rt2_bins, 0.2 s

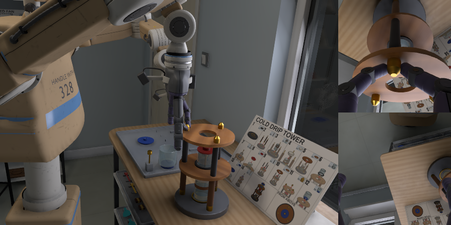R 365 -184 410, 0 0 -100, 0 100 0, 126, tips 0 -74 146, 0 74 147. L 452 139 295, 34 -22 -91, 48 88 -3, 12, tips 0 14 145, 0 -15 146. Base. Camera 274 -857 687, 11 94 -33, 99 -10 5

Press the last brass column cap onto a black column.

0 128 128 128 128 128 128 0 128 128 128 128 128 128 128 128 124 128 128 128 255 128 128 128 128 128 128 128 128 128
